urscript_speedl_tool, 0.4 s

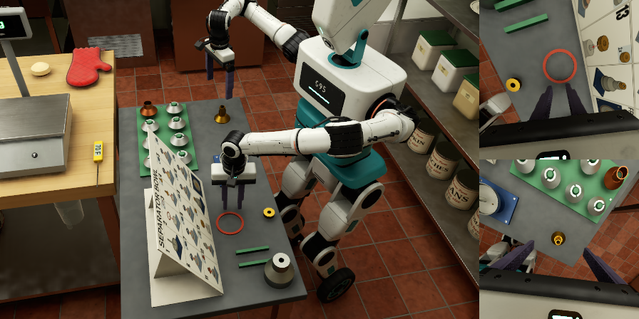R -42 912 1308, 0 100 0, -53 0 85, 128. L 15 1046 854, 0 100 0, -100 0 -7, 34. Base. Camera 1953, 3 70 71, 100 -4 0

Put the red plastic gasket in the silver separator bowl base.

speedl(in_tool([0.000, 0.000, 0.000, 0.00, 0.00, 0.00]), a=5) # right
rq_move(0) # right
speedl(in_tool([0.075, 0.014, -0.028, 0.02, 0.00, -0.25]), a=5) # left
rq_move(187) # left
set_base([0.000, 0.000, 0.000])
